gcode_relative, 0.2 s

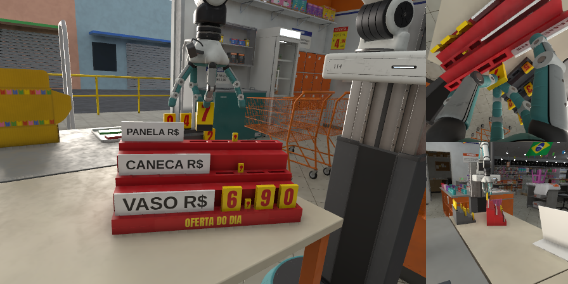R 595 -115 264, 0 -1 -100, -25 -97 1, 7, tips 0 -11 146, 89 -29 145, 6 10 146, -7 10 146, -90 -29 144. Base. Camera 924 474 338, -50 -82 -26, -86 51 6

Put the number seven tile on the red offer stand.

G91 G1 X-7.4 Y44.5 Z-17.1 A0.2 B-0.2 C-2.3 S11.1
